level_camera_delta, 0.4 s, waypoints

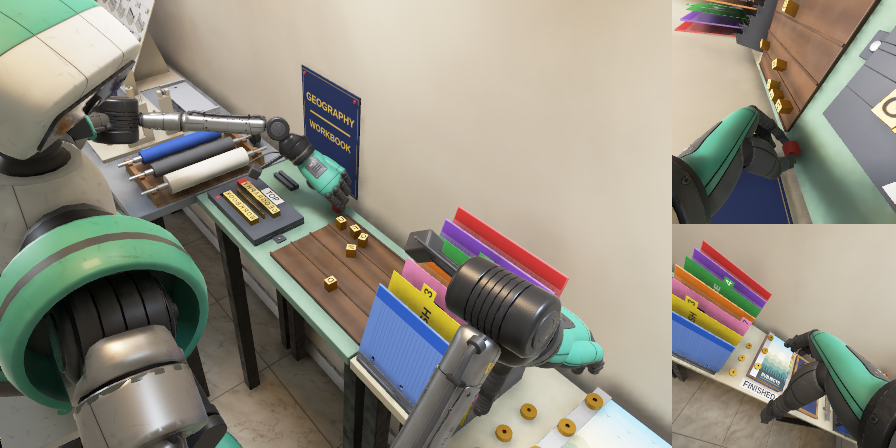R 197 493 337, 0 100 0, 82 0 58, 96, tips 15 -12 123, 21 106 124, 4 106 125, -13 107 122, -28 104 102. L 2 763 989, 39 87 30, -60 -1 80, 7, tips 15 -31 124, 16 -62 125, 6 -44 74, -10 -40 65, -21 -39 59. Base. Camera 1585, 0 64 77, 100 0 0

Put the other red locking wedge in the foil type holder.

L500485500500500500493t501488497i502511497m500500495r500500496l501499496 B500500500
